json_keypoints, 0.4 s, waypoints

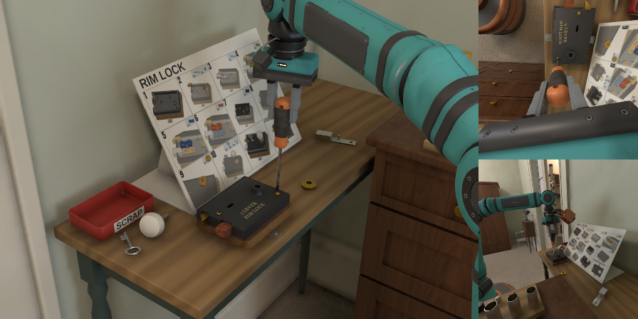R 718 7 229, 0 1 -100, 70 72 1, 31. Base. Camera -200 497 725, 79 -35 -50, -40 -92 1
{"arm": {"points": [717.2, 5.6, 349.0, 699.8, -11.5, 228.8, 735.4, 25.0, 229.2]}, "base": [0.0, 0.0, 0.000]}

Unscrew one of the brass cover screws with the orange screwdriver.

{"arm": {"points": [713.4, 6.1, 344.4, 692.2, 11.7, 224.5, 733.7, 1.6, 224.3]}, "base": [0.0, -0.2, 0.000]}
